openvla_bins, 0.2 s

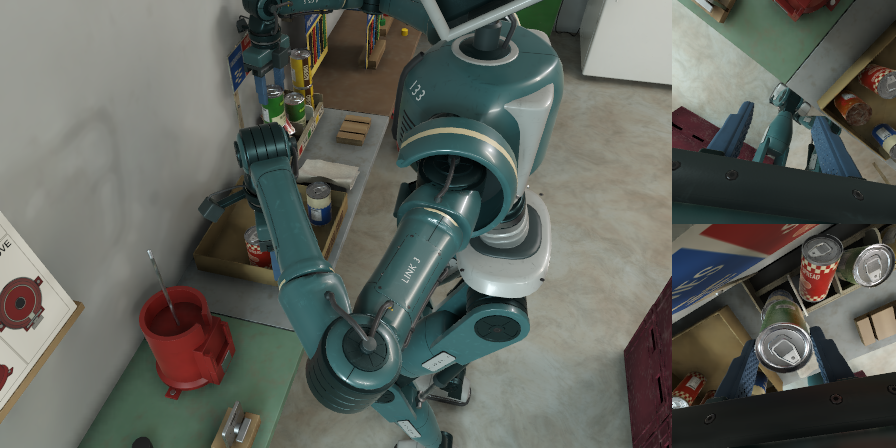R -147 -301 1270, 1 71 71, 52 -61 60, 53. L -90 49 867, 2 70 71, -17 -70 70, 61. Base. Camera 1692, -3 -70 -71

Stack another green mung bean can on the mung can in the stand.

140 95 152 129 141 140 97 128 128 128 128 128 128 142 128 128 128
